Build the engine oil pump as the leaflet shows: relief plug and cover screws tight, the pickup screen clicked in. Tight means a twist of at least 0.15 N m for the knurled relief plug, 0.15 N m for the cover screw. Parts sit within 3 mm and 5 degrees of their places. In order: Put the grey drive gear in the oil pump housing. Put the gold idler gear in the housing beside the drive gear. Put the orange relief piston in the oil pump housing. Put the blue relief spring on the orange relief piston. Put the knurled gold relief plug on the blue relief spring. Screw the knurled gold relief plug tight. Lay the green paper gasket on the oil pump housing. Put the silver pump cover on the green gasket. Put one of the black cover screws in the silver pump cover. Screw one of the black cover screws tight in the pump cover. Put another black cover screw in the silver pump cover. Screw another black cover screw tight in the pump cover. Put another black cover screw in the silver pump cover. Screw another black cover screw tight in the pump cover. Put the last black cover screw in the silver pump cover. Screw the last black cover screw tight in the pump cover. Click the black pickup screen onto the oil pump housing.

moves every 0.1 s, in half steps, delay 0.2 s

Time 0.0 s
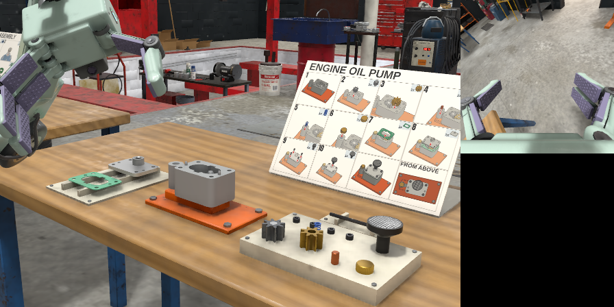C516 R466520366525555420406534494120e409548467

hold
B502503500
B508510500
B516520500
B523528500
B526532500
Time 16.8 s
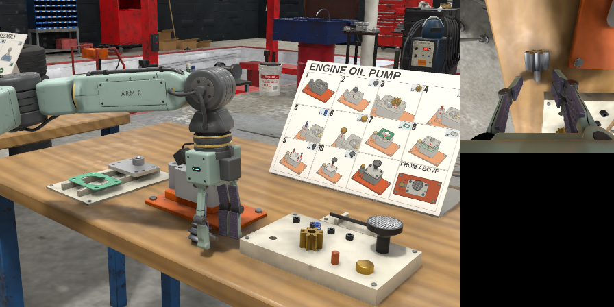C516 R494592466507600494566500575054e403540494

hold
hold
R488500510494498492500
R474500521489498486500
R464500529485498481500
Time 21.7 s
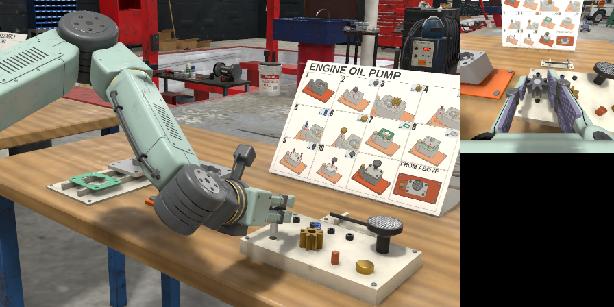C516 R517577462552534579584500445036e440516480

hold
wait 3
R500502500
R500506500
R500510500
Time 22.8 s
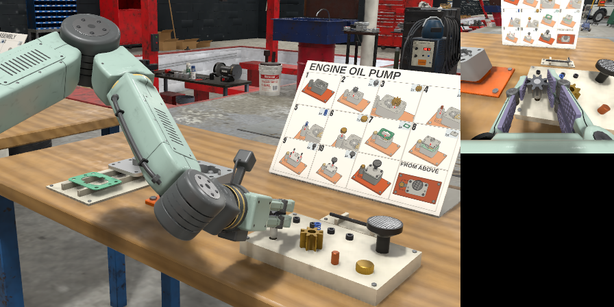C516 R517580462551534579584500445036e441517480

R501514502
R501512502
R501510502
R501512502
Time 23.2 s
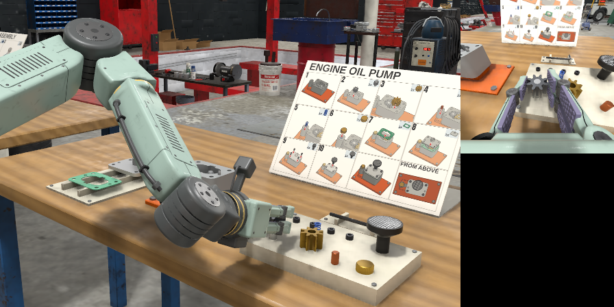C516 R517582461551534579584500445036e442519480

R501512502
R501512502
R501510502
R501508502
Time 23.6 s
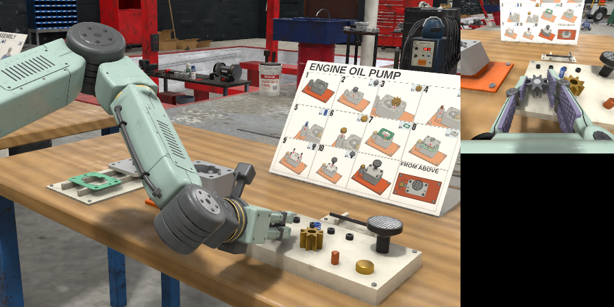C516 R517585461551534579584500445036e443521480

hold
hold
R500502503499500498512
R500500503
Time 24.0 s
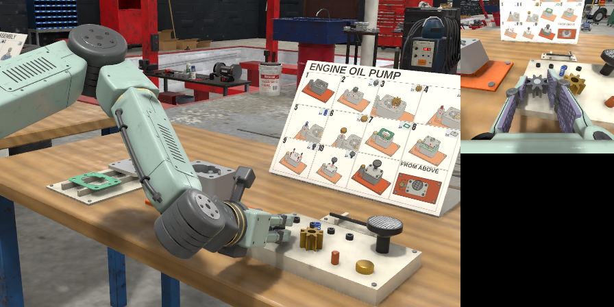C516 R517586461551534579584501445036e443521480

hold
hold
hold
hold
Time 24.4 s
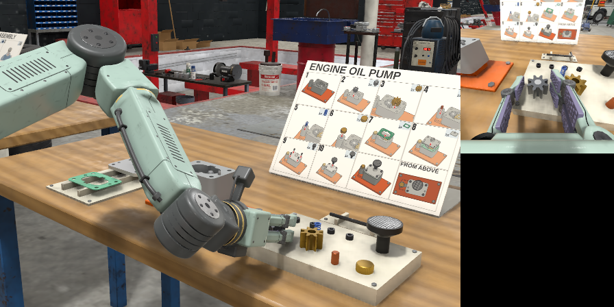C516 R517586462552534579584500445048e443521480

hold
R502478499498500501500
R500456500495498504500
R501448504476484515500
R501458507453468525500
R502468506436460529500
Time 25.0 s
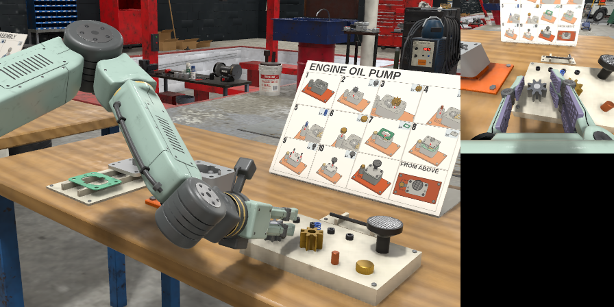C516 R517580462549538578585500447048e439517481

R500478503427458528500e488494504
R500488503425454522500e494496502
R500496500425450515500e494506505
R502504499425450507500e486518511
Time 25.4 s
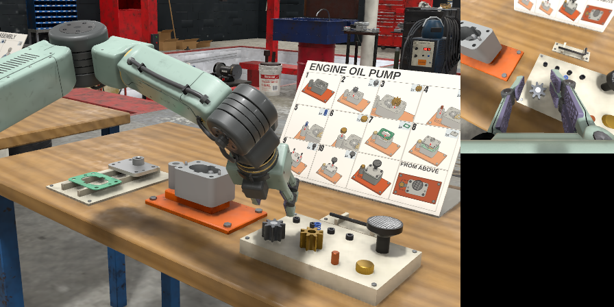C516 R517573463516578560597500474048e437517482

R503504500430452500500
R503504500446462497500
R503504500459472497500e483532514
R502502499477484498500
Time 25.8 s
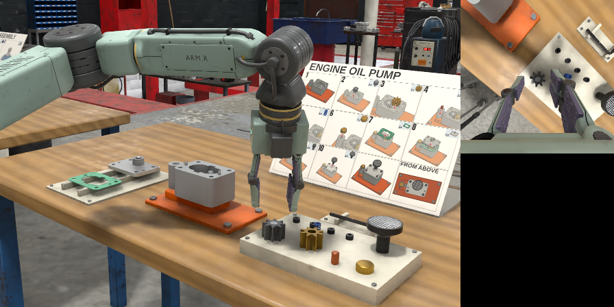C516 R518574463499599514599499510048e433524485

hold
R500502500499498498500
hold
hold
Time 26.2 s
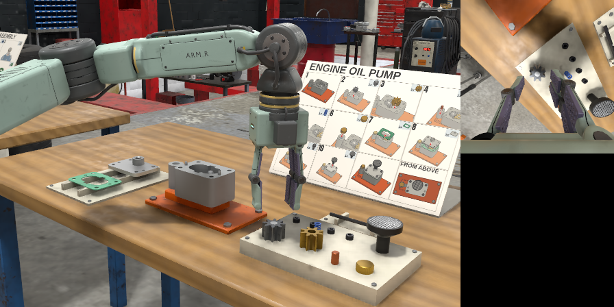C516 R518574463500600500598500520048e432526486

hold
hold
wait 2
R498516501
R498532501
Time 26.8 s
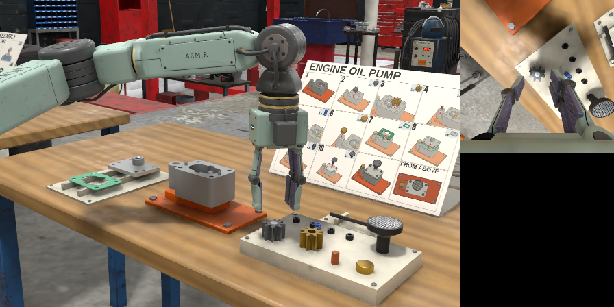C516 R518574463500600500598500520048e432526486

R498542501
R500536500
R500524500
hold
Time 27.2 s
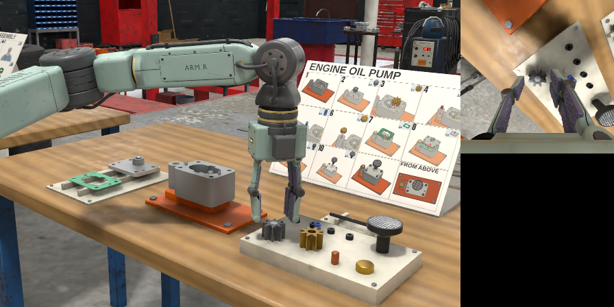C516 R518582463500600500598500520048e431530487

R500502500
hold
hold
R500500500500500500479
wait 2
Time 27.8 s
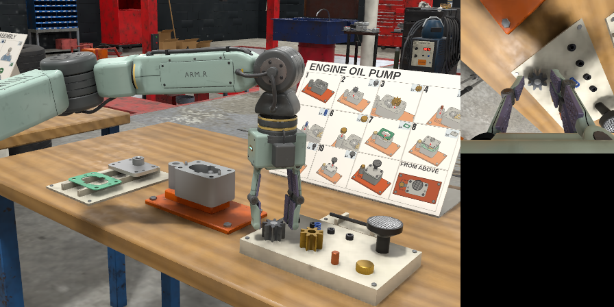C516 R518583464500600500598500520048e431531487

hold
hold
hold
hold
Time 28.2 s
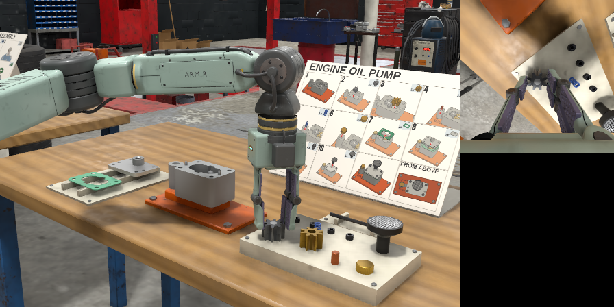C516 R518583464500600500598500520036e431531487

hold
hold
hold
R500478500
R498454501
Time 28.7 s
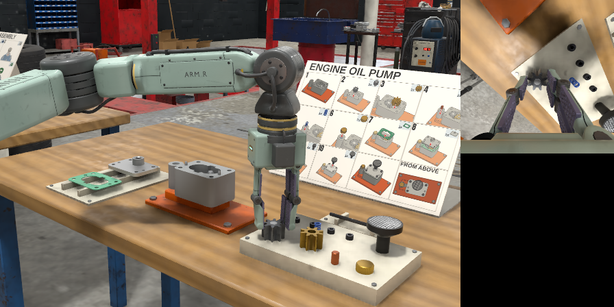C516 R518583464500600500598500520036e431531487

R495424507e496460495
R488404517500498500500e492444494
R471408544500492500500
R454430571500490500500
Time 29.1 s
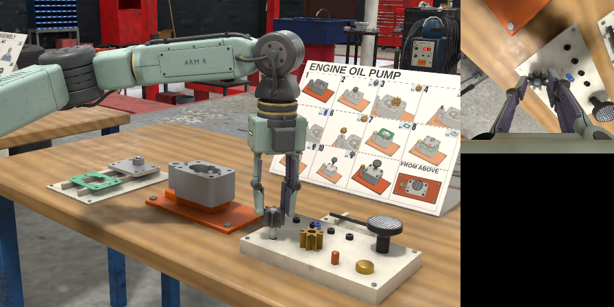C516 R517571465500600500598500520036e430524487

R440454591500488500500e429462511
R435472594500486500500e424458508
R433476598501484502500e428474507
R433478598501484502500e438490506
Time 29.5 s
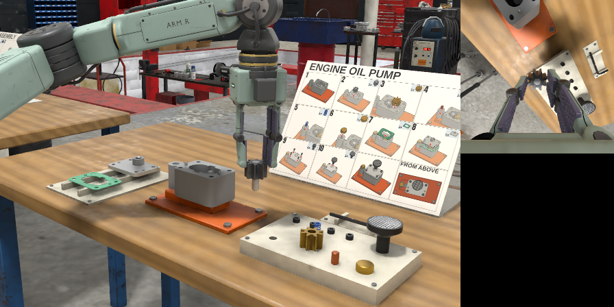C516 R507558480500600500596500528036e417516489

R434480600500486500500e443496506
R433486596500486500500e447498505
R443514582501488502500e457514507
R455544568501490502500e462522508
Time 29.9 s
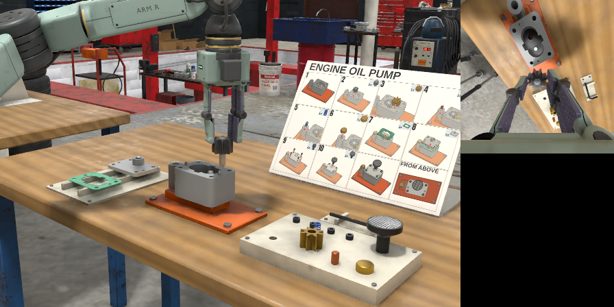C516 R493554501501600500592500539036e404515490

R476558537
R492550512500498500500
R498530501
R500512500
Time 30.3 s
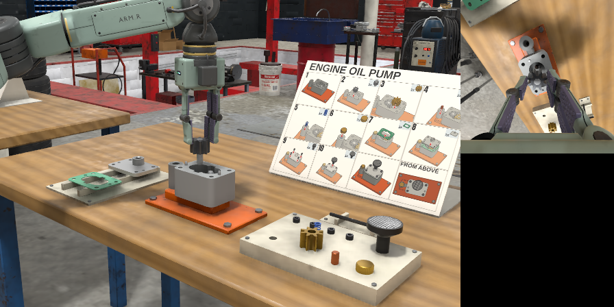C516 R485562513500600500590500544036e399520492

hold
hold
hold
hold
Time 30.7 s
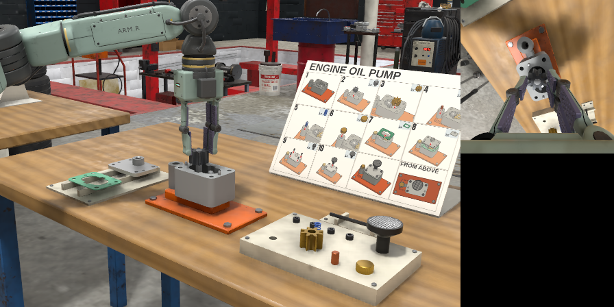C516 R485565513500600500590500544036e398521492

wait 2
R499500498
R499506498
R500510500
R500510500
R500510500
R500510500
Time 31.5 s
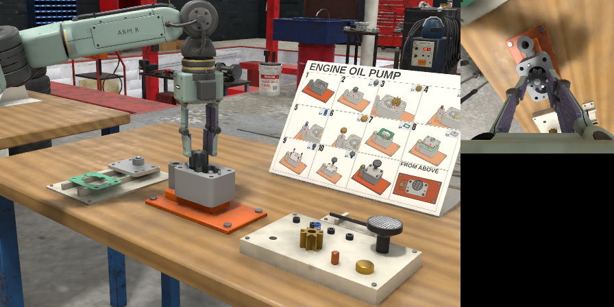C516 R485567513500600500590500544036e398522492

R500510500
R500510500
R500510500
R500510500
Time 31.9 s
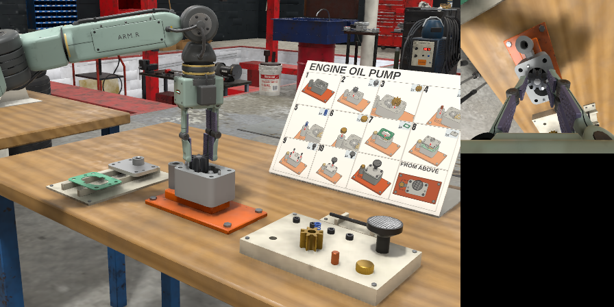C516 R485569513500600500590500544036e398524492

R500510500
R499510498
R499508498
hold
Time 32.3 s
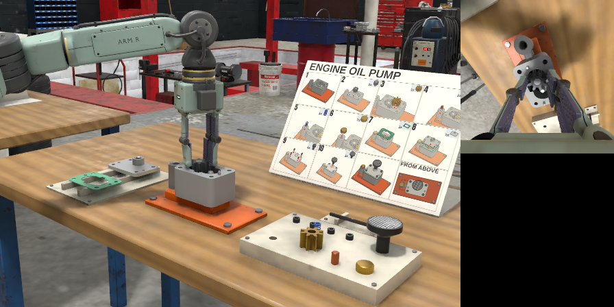C516 R485572513500600500590500544036e398525492

R500500500
hold
hold
R500500500500500500512
Re499492498
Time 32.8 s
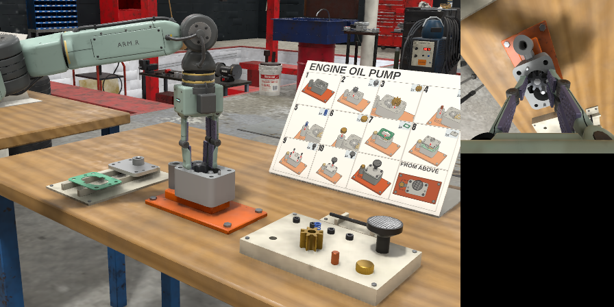C516 R484572513500600500590500544036e397525493

hold
hold
hold
hold
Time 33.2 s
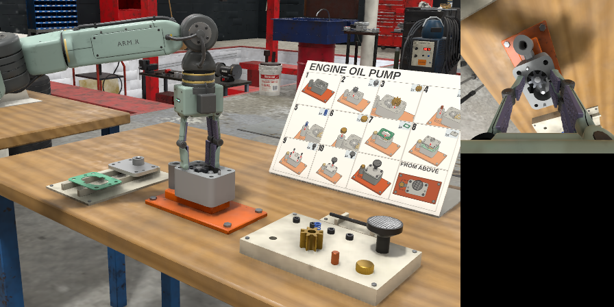C516 R484572513500600500590500544048e397524492

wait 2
R502480499
R506462492500502500500
R529462466500512500500
R552474437500520500500e543484496
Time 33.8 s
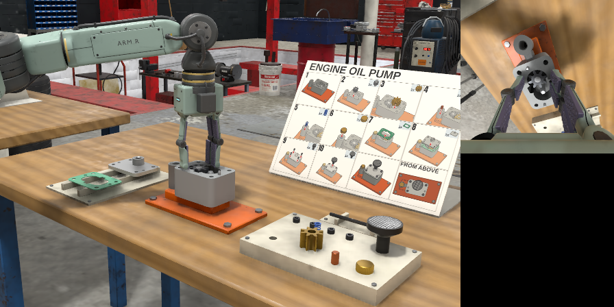C516 R485570513500600500590500544048e398523492

R568490419500526500500e557488495
R573502412500528500500e565496494
R578508408500530500500e571502492
R579508407500528500500e577498487
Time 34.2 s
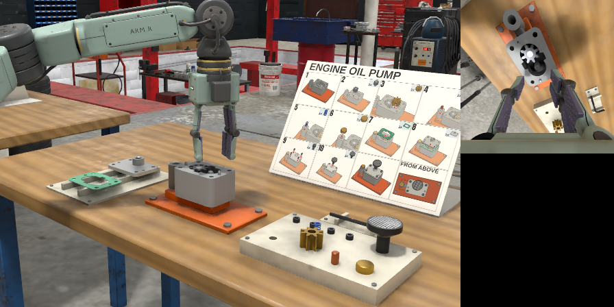C516 R496565499500600500595500530048e409521491

R576506410500528500500e579500482
R575506408500528500500e580504478
R575508408499528498500e578506475
R574508411499528498500e578504470
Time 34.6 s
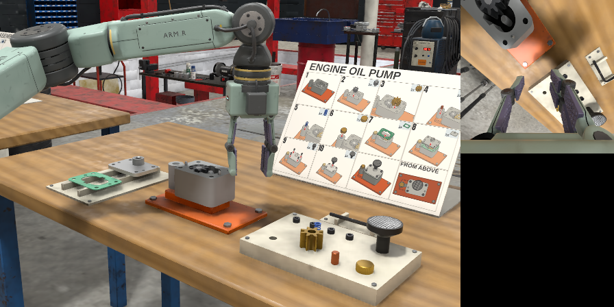C516 R513567479499600500600501509048e427521487

R573510412500528500500e583504463
R566514420500526500500e573508463
R545526445500518497500
R524534473500508497500
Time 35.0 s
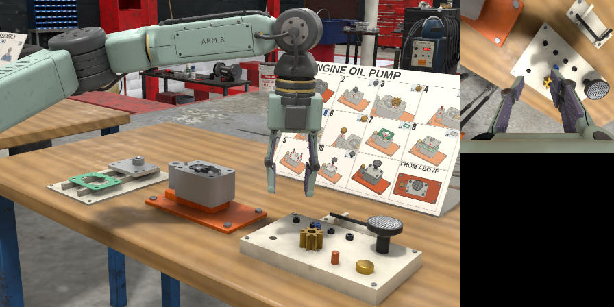C516 R528569461499600500599501488048e444522480

R506526492
hold
R498502501500500500500
hold
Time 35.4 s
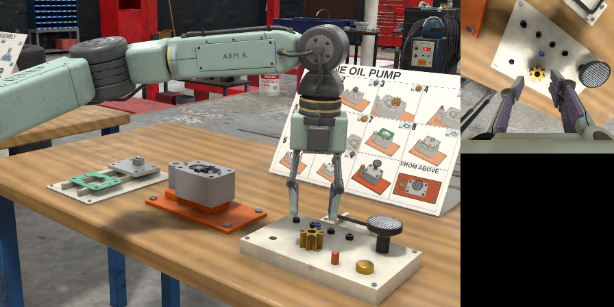C516 R533574455500600500598500483048e447525479

R501500502
hold
hold
hold
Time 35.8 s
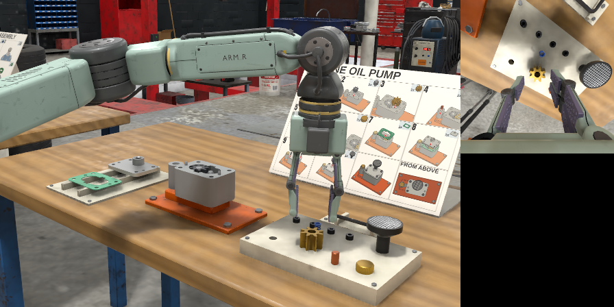C516 R533574455500600500598500483048e447525479

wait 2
R498516501
R498534501
R500542500
R500536500e500512503
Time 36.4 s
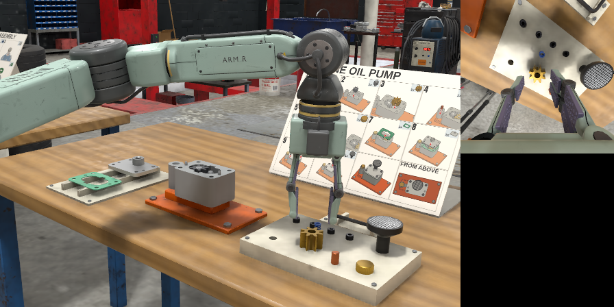C516 R533578455500600500598500483048e446527479

R500522500
hold
hold
R500500500
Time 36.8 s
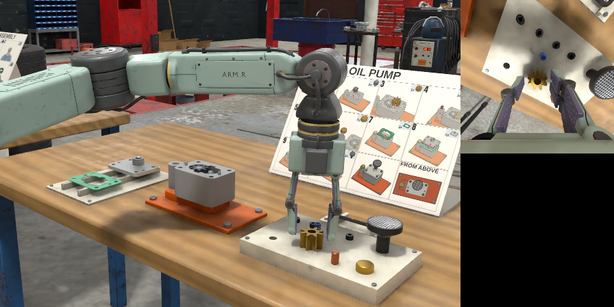C516 R533583455500600500598500483048e446528480

hold
hold
R500500500500500500478
hold
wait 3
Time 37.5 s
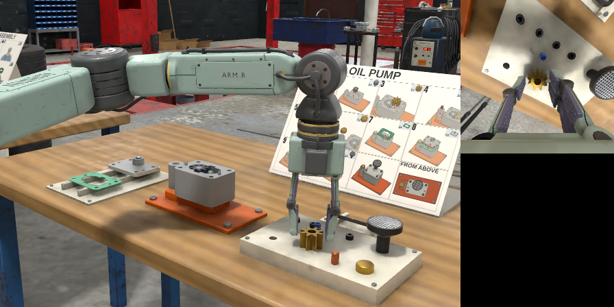C516 R533583455500600500598500483037e446529480

hold
hold
hold
hold
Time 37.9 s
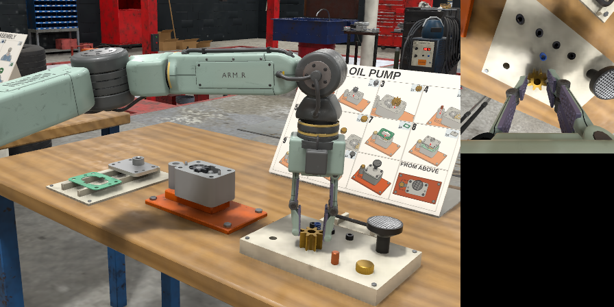C516 R533583455500600500598500483036e446529480

hold
R497480503
R490458510500498500500
R468446539500494500500
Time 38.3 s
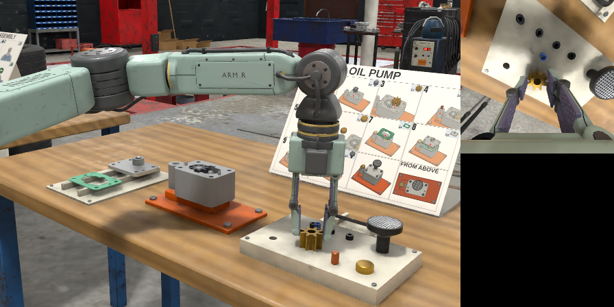C516 R533582455500600500598500483036e446528480

R445450568500492500500e436474529
R430460588499490498500e418480536
R425464595498488501500e417484531
R423466596500486503500e422484525
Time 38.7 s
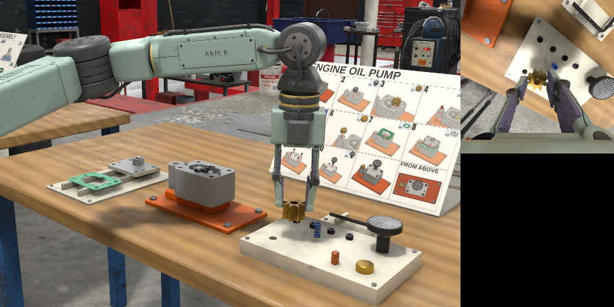C516 R522571468501600500599499488036e434523485

R425466595501486502500e421486520
R422466594500488500500e423488516
R422466597500488500500e428488513
R425472595500488500500e432492509
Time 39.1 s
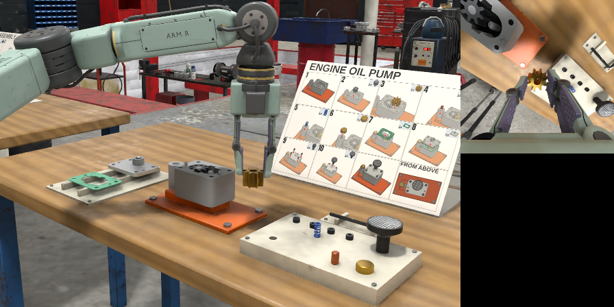C516 R506564488500600500600500498036e417521490

R430484588501488502500e443494506
R450510562501492502500e460504504
R475532533
R492532512
